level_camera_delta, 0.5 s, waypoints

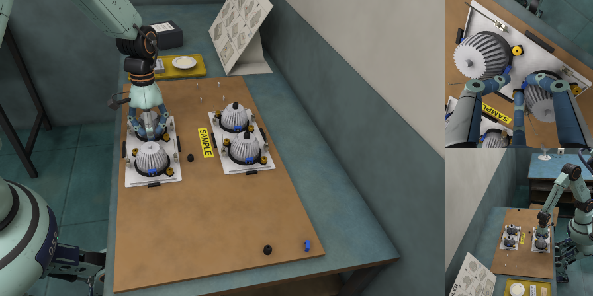R -177 576 664, 4 98 -17, -22 18 96, 33, tips 0 -25 147, 21 12 147, -21 12 147. Base. Camera 637, 3 69 73, 100 -4 0

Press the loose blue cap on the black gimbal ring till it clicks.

R500498500501500500488t500507500i495497500m505497500
